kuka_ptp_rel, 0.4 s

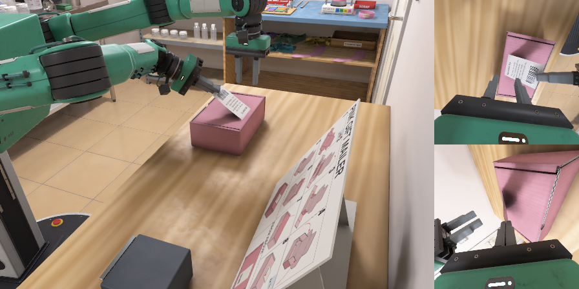R joints 103 0 -104 95 -138 74 22, 648 167 151, 83 18 -53, -56 14 -82, 0. L joints 101 20 -89 60 96 -99 -64, 742 152 194, 0 1 -100, -97 25 0, 36. Torso joints 509. Base. Camera 806 -775 567, -14 83 -54, 99 15 -3

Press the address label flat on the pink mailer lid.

R: PTP_REL {A1 -2.29, A2 -0.88, A3 -1.62, A4 0.84, A5 -2.84, A6 0.84, A7 2.64}
R: GRIP(0.4)
L: PTP_REL {A1 -4.02, A2 3.89, A3 -0.05, A4 8.45, A5 -1.54, A6 2.88, A7 4.31}
